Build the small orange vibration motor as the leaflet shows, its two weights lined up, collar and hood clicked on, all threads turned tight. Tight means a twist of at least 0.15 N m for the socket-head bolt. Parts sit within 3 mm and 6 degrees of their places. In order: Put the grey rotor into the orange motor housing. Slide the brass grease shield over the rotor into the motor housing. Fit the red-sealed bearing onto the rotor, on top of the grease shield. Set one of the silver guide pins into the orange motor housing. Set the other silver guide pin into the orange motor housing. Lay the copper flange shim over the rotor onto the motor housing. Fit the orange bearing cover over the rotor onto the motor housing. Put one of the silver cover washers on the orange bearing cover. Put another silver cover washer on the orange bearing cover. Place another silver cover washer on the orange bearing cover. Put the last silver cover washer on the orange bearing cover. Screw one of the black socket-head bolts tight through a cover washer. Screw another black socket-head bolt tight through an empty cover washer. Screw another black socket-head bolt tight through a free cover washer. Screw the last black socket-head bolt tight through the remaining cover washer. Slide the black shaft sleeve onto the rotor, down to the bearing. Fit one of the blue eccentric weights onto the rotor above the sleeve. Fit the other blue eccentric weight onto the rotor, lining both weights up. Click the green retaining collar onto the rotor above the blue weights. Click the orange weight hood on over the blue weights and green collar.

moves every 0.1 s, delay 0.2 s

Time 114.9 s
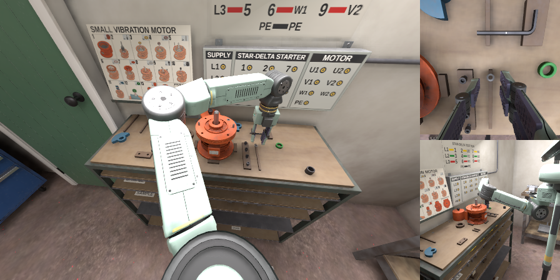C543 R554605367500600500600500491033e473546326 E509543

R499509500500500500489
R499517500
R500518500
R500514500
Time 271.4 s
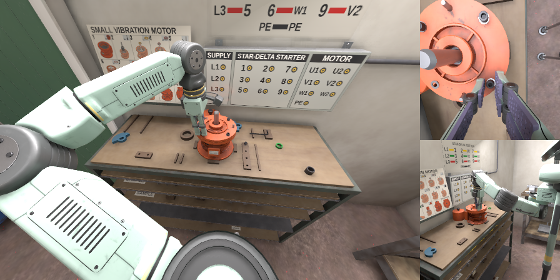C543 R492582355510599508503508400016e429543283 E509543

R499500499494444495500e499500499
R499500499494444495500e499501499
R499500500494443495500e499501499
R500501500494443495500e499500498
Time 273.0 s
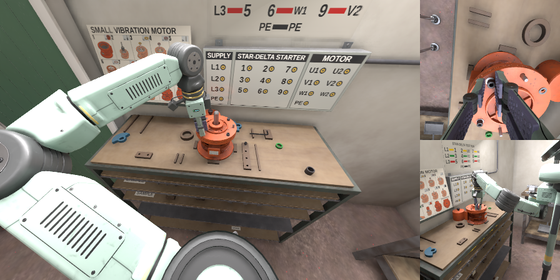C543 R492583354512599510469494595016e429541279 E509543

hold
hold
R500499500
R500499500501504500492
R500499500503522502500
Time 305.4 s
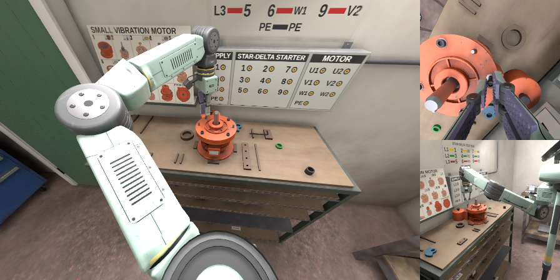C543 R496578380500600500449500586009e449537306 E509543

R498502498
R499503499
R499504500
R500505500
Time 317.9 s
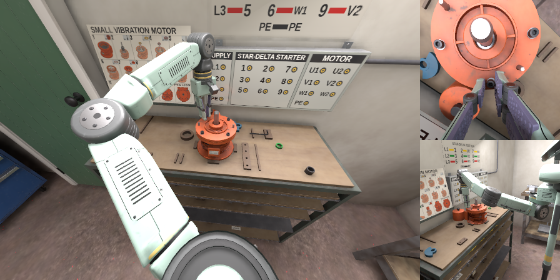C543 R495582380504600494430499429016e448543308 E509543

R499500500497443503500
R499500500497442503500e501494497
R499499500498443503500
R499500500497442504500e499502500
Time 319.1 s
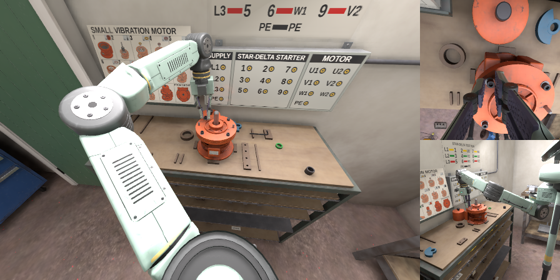C543 R494582380506600493597496524016e449538306 E509543

R500500500496442505500e500499500
R501501500496443505500e500501501
R501500500496442505500e501499500
R500500500496443504500e500500500
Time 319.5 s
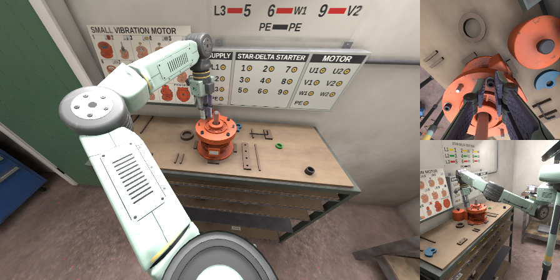C543 R494582380506599492545504589016e449538306 E509543

R500500500496442504500e500499500
R501500500496446504500
R501500500497467503500
R500500500499488501500
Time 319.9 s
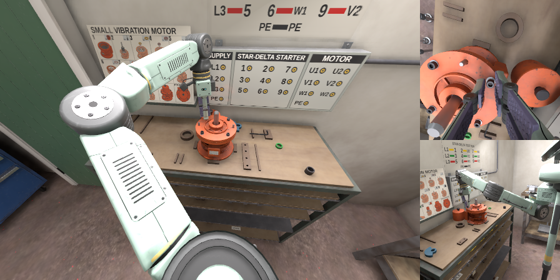C543 R495582380507599492462511592016e450537306 E509543

R500500500
hold
hold
hold
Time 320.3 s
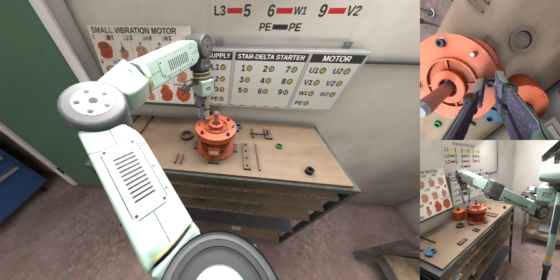C543 R495582380507599491445511582016e450536306 E509543

R499500500502522498492
R499500500503544496500
R499501500503552496500
R500500500504553496500
R500500500504553495500
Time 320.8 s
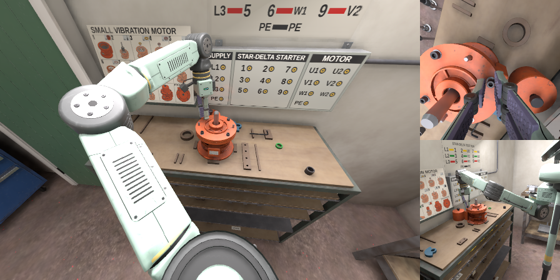C543 R495582380507599491483510598011e449540307 E509543

R500500500503553495500e497517507
R500500500503554495497
R500500500503552495500
R500500500504552495500
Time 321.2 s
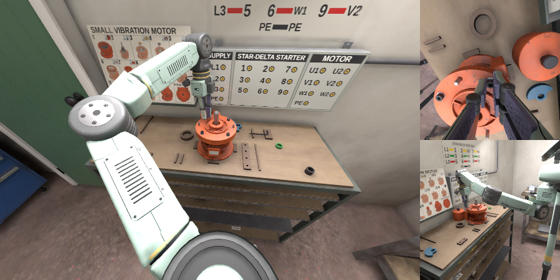C543 R494582380507599491559503580010e448546310 E509543

R500500500504553495500e500501501
R500500501503554495500
R500500501503552495500e501499500
R500500501503553495500e500498499
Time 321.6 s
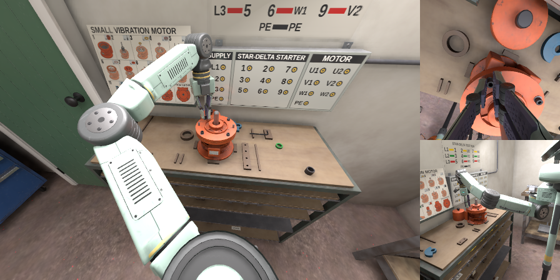C543 R494582380507599492599495514009e448549311 E509543

R500500500504552495500
R500500500504552495500e499499499
R501500501503552495500
R501500501503553495500e500502501
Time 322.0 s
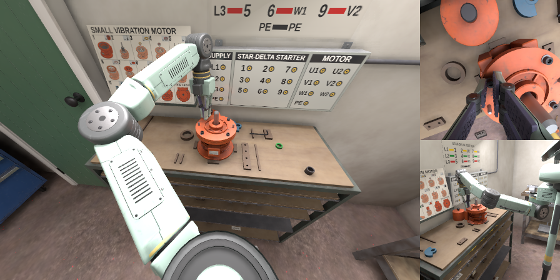C543 R494582380507599492579490439009e448548311 E509543

R501500500503553495500e500497499
R501500500503552495500
R501500500503552495500e500500500
R501500500503553494500e499498498
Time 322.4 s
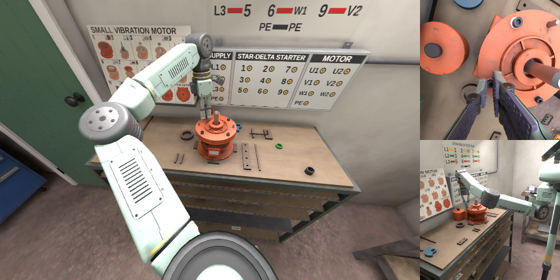C543 R495582380506599491511491401009e448549311 E509543

R501500500504552495500
R501500500504554495500e499499499
R501500500503553495500
R501500500503553495500e500502501
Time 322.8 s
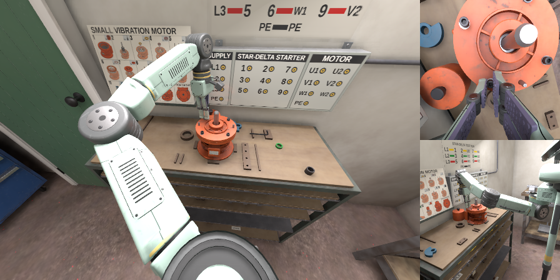C543 R495582380506599492438498422009e448548311 E509543

R501500500503553495500e499497498
R501500499504553495500
R500500500503549495500
R500500500502532496500
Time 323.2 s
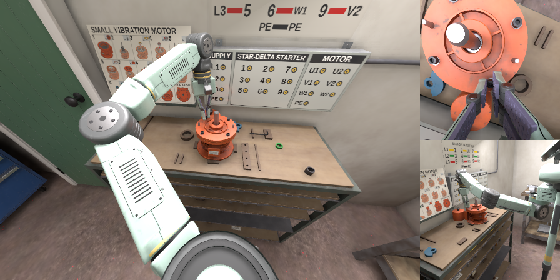C543 R495582380506599491401505490009e448549311 E509543

R500500500501512498500
hold
hold
R501500500498476502507
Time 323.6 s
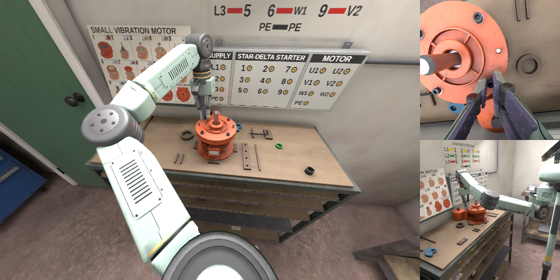C543 R495582380507599491404509528009e448551312 E509543

R501500501496452504500e501487496
R500500501496444505500
R499501500496444505500
R499500500496442505500
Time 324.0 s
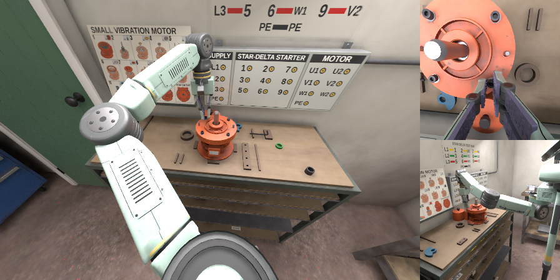C543 R495582380507599491402505483016e448546310 E509543

R499500500495442505500
R500500501495442505500
R500500501496443505500e504483494
R499500500496444505500e502491497
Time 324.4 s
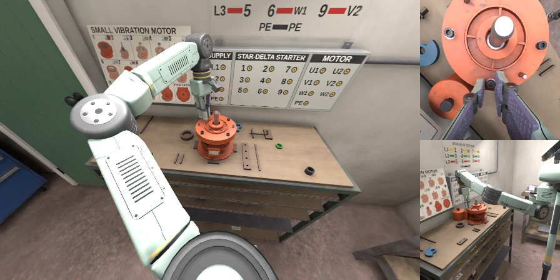C543 R495583380507599490449495414016e449541309 E509543

R499500499495443505500
R499500500495443505500e499501500
R499500500495443506500
R500500500495444506500e500502501
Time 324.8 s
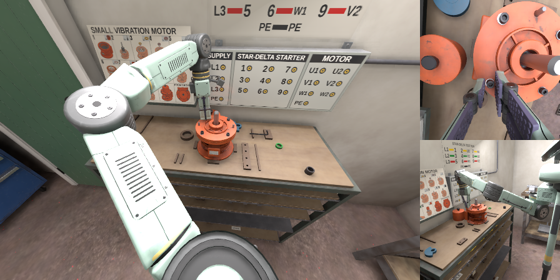C543 R495583380509599490532487406016e450538307 E509543

R500500500495444506500
R500501500495443506500e499502500
R499500499495442507500e499500500
R500500499495443506500e499501500
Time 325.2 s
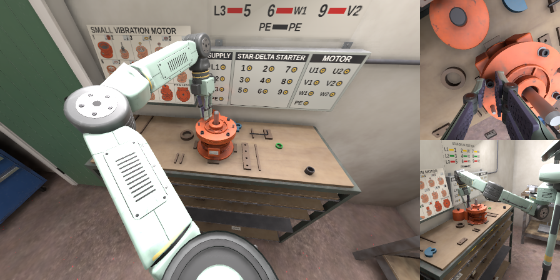C543 R494583381509599489592488463016e450538307 E509543

R500500499495443506500e500498499
R500500499494442506500e500500500
R500500500494444506500e501499500
R501500500494443506500e500502502
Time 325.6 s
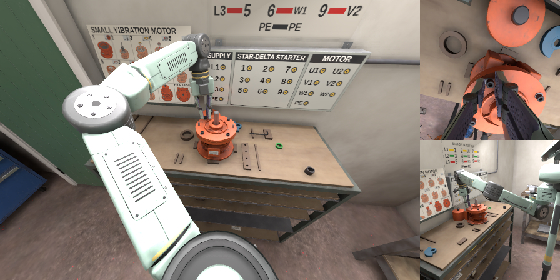C543 R494583380509599489588497547016e450538307 E509543

R501500500494443507500e501499500
R501500500494443507500e500501501
R501500500495443507500
R500500500494442507500
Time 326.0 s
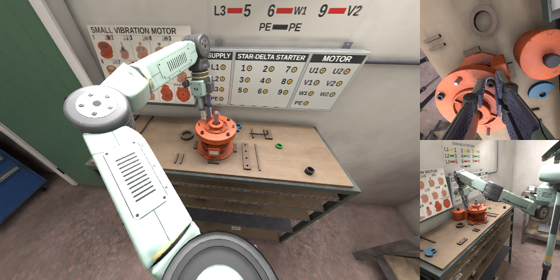C543 R495583380510599488523510597016e450538307 E509543

R500499500494446507500e506487496
R501500500497467504500
R500500500499489501500
R499500500500498500500
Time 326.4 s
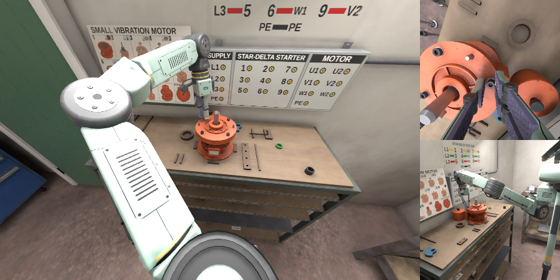C543 R495583380510599487446516583016e452534306 E509543

hold
R500500500500504500492
R500500500502522497500
R500500500504541494500
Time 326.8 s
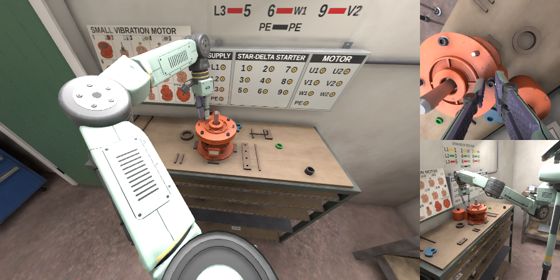C543 R495583380510599488443516581016e452534306 E509543

R500500499505550493500
R500500499505553494500
R500500500505553494497
R500500500505552493500
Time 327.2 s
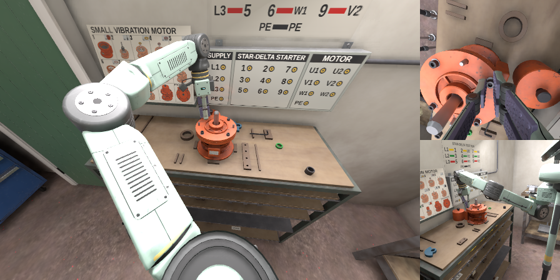C543 R494583380510599488501512599010e450539308 E509543

R500500500505552493500
R500500500505553493500
R500500500505552493500
R500500500504552493500
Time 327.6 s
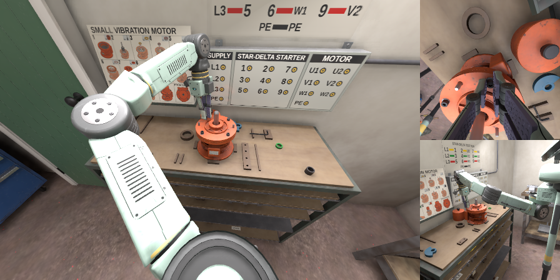C543 R494583380509599488572502570010e449545310 E509543

R500500500504552493500e500505502
R500500500505552493500
R500500500505551492500e499504501
R500500500505552492500e500499500
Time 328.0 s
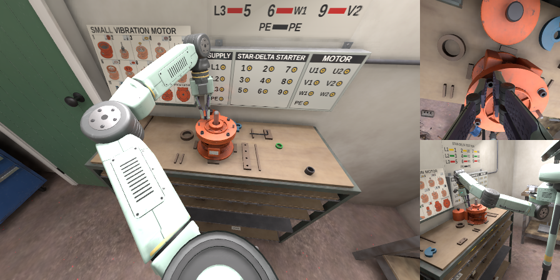C543 R494583380509599488600490498009e448549311 E509543

R501500500505552493500
R501501500505552493500e500498500
R501501500505553493500
R501501500505552493500e500502501
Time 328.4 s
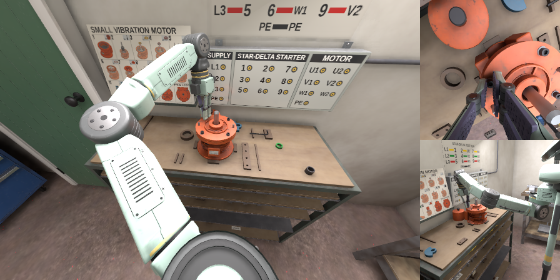C543 R494582380510599488568484428009e448548311 E509543

R501501500504552493500e501498500
R501501500505551493500
R501500500505551493500e500499500
R501500500505552493500
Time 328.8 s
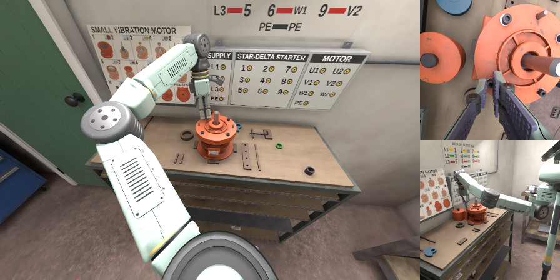C543 R494583381510599488495488401009e448549312 E509543

R501500500505553493500e500502501
R501500500505553493500e500497499
R501500500505552493500
R501500500505553493500e499501500
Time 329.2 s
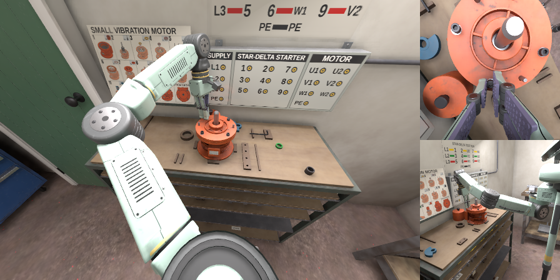C543 R495582380510599488426499432009e449548312 E509543

R501501499505553493500e499499499
R500501499505549493500
R501501500503531496500
hold
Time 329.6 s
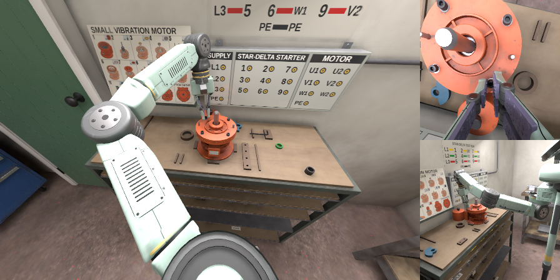C543 R495582380510599488401510504009e448549312 E509543

hold
R500501500500500499500
hold
hold
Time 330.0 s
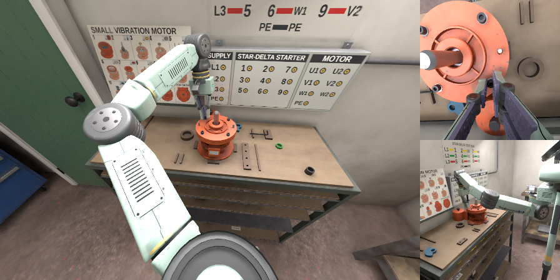C543 R495582380509599488403512523009e448550312 E509543

R501501500497476503507
R501501500495452506500
R500501500494443507500e502485495
R499501500494441507500
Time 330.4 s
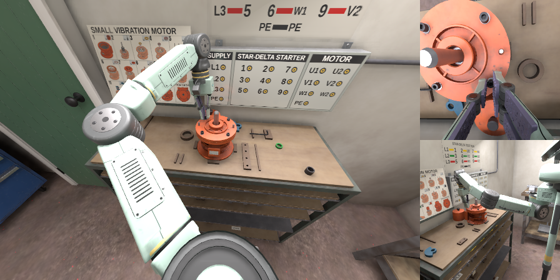C543 R495582380510599488400510500013e449548312 E509543

R499500500494442507500
R499500500494443507500
R499500501495444507500
R499500500495443507500
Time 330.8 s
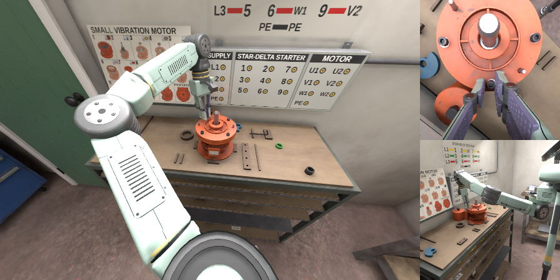C543 R495583380510599487435497424016e450542309 E509543

R499500500494444507500e502493497
R499500500494444507500e501497499
R500500500494444507500e500500500
R500500500494444508500e499502501
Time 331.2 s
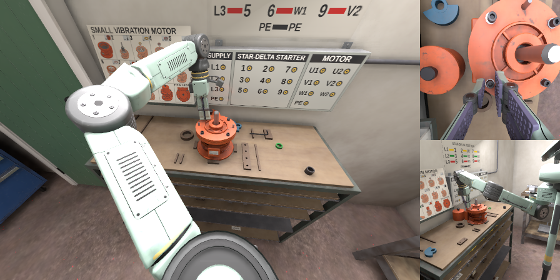C543 R494583381511599487515486402016e451538308 E509543

R500500500494443508500e500500500
R500500500494443508500e499499499
R499500499494444507500e499498498
R500500499495444507500e498502500
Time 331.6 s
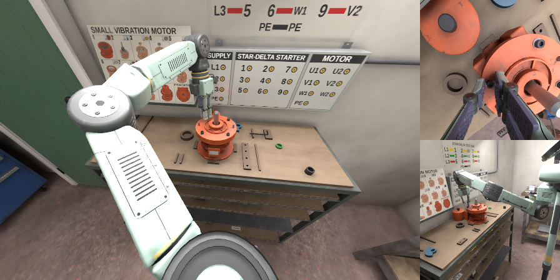C543 R494583380510599487585484449016e451538308 E509543

R500500499495444508500
R500500500494444508500e500500500
R500499500494444507500e500501501
R500501500494443507500e499503501
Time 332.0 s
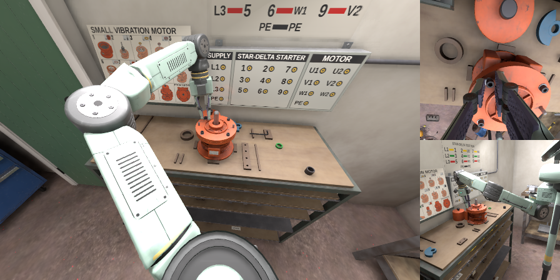C543 R494583380510599487595494530016e451538307 E509543

R500500499494443508500
R501500499494444507500e500499500
R501500500494444507500e499503502
R500501500494444507500e500502502
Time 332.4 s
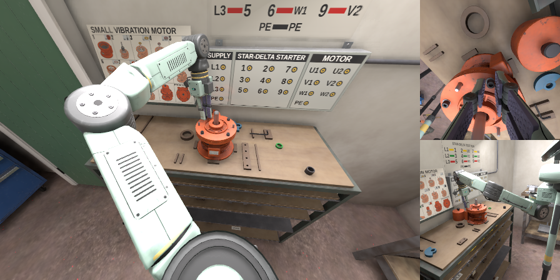C543 R494583380510599487539508592016e451537307 E509543

R501500500494443508500
R501499500494447507500
R500500500496467504500
hold
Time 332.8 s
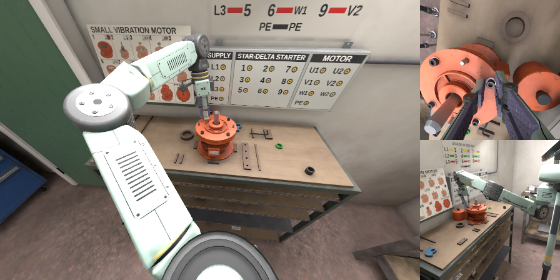C543 R495583380511599487457516589016e452535306 E509543

hold
R500499500500500500500
hold
hold
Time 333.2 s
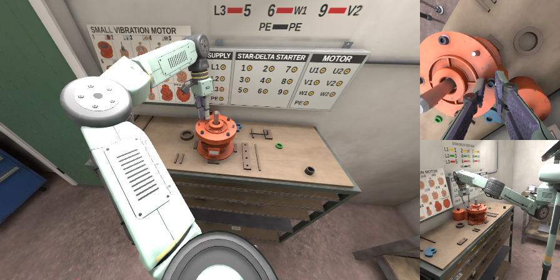C543 R495583380511598487441517579016e452534306 E509543

hold
R500500500500504500492
R500500500502522497500
R500500500505541494500
